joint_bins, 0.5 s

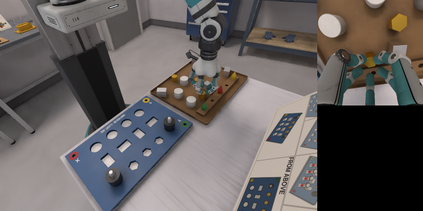R joints -17 60 84 0 36 -7, 629 174 58, 0 0 -100, 91 41 0, 31, tips 0 -24 145, 22 -7 145, 14 19 145, -13 19 145, -22 -7 145. Torso joints 807. Camera 874 -326 513, -51 48 -71, 74 67 -8

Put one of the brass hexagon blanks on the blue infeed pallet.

128 135 124 128 125 130 31 128 133 127 121 130 126 124 122 126 132 122 125 134 130 125 128
